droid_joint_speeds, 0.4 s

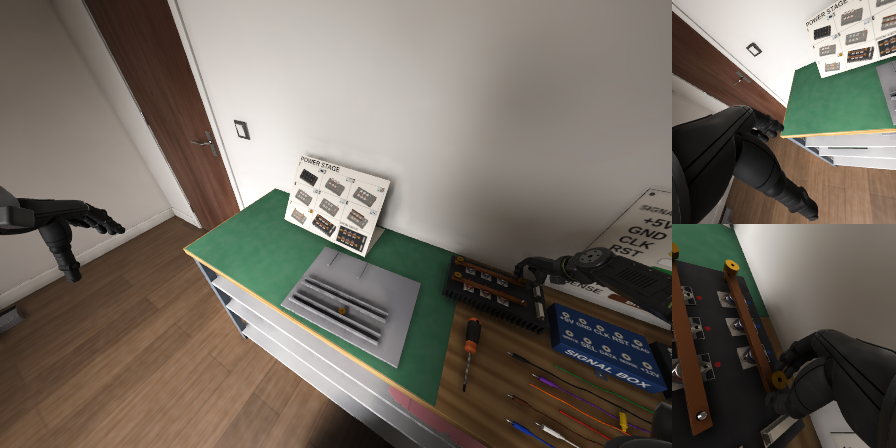R joints 57 75 -88 49 134 -34 -50, 470 -642 83, -2 0 -100, 100 -1 -2, 25, tips 12 21 104, 20 58 105, 5 58 106, -8 34 54, -18 33 48. L joints 156 84 -130 127 86 -80 42, 425 330 404, 0 0 -100, -100 0 0, 81, tips 13 10 103, 18 -89 104, 3 -90 105, -11 -90 102, -24 -88 86. Torso joints 837. Base. Camera 136 -12 665, 75 -10 -65, -13 -99 0

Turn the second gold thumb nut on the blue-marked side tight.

[-0.02, -0.16, 0.13, -0.38, 0.09, -0.37, -0.45, 0.69, 0.000, 0.000, 0.000, 0.000, 0.000, 0.000, 0.000, 0.000, 0.000, 0.000, -0.002, 0.003, 0.000, 0.000, 0.003, 0.01, 0.01, 0.00, 0.01, 0.00, -0.01, 0.00, 0.00, 0.000, 0.000, 0.000, 0.000, 0.000, 0.000, 0.000, 0.000, 0.000, 0.000, 0.000, 0.000, 0.000, 0.000, 0.000, 0.000, 0.000, 0.000, 0.000]
